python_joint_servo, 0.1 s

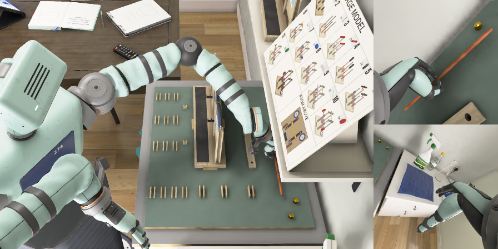R joints 136 60 -86 127 -122 98 -112, 430 -54 282, 0 0 -100, 100 0 0, 81, tips 13 -10 103, 18 89 104, 3 90 105. L joints 82 87 -94 87 73 -49 86, 585 506 28, 0 0 -100, -85 -53 0, 0, tips 15 -32 90, 15 -47 91, 5 -37 55. Torso joints 168. Base. Camera 746 -316 1106, -34 56 -76, 85 53 0
right.servo_j([2.367, 1.040, -1.505, 2.216, -2.135, 1.709, -1.958])
right.gripper.move(0.081)
right.move_thumb(0.013, -0.010, 0.103)
right.move_index(0.018, 0.089, 0.104)
right.move_middle(0.003, 0.090, 0.105)
left.servo_j([1.439, 1.520, -1.639, 1.520, 1.282, -0.859, 1.506])
left.gripper.move(0.000)
left.move_thumb(0.015, -0.032, 0.090)
left.move_index(0.015, -0.047, 0.091)
left.move_middle(0.005, -0.037, 0.055)
torso.move(0.168)
base.move(0.000, 0.000, 0.000)

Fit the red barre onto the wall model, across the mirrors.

left.servo_j([1.456, 1.532, -1.631, 1.528, 1.313, -0.882, 1.487])
left.move_thumb(0.015, -0.034, 0.089)
left.move_index(0.016, -0.045, 0.090)
left.move_middle(0.005, -0.038, 0.054)
